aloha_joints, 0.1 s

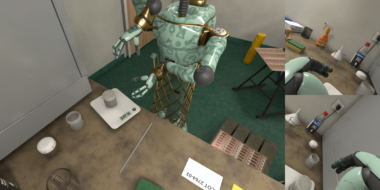R joints 155 10 60 108 -76 -80 108, 389 -69 272, 15 -8 -99, 87 -46 17, 80, tips 13 -7 104, 18 86 105, 3 85 105. L joints 81 14 64 125 -7 100 11, 412 -36 130, 62 -74 -27, -77 -64 1, 81, tips 13 11 103, 18 -89 104, 3 -90 105. Torso joints 693. Camera 795 304 607, -55 -41 -72, -58 81 -2
[1.420, 0.252, 1.124, 2.189, -0.131, 1.739, 0.190, 1.00, 0.013, 0.011, 0.103, 0.018, -0.089, 0.104, 0.003, -0.090, 0.105, 2.706, 0.182, 1.049, 1.886, -1.331, -1.394, 1.887, 0.99, 0.013, -0.007, 0.104, 0.018, 0.086, 0.105, 0.003, 0.085, 0.105, 0.693]

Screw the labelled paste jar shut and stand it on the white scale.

done
